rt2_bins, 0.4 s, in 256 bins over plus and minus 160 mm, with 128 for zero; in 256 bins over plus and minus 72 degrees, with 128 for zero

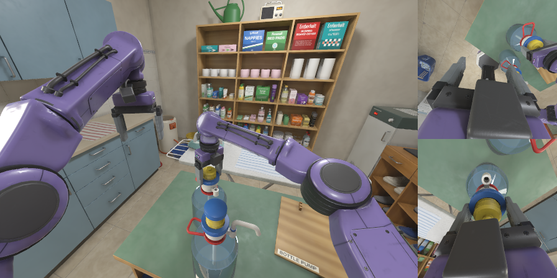R 599 -71 253, 1 0 -100, -49 87 0, 77. L 573 132 449, 0 0 -100, 0 -100 0, 94. Base. Camera 139 -11 640, 89 -11 -44, -12 -99 0

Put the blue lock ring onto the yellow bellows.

0 128 128 127 128 127 44 77 128 128 128 128 128 128 0 128 128 128
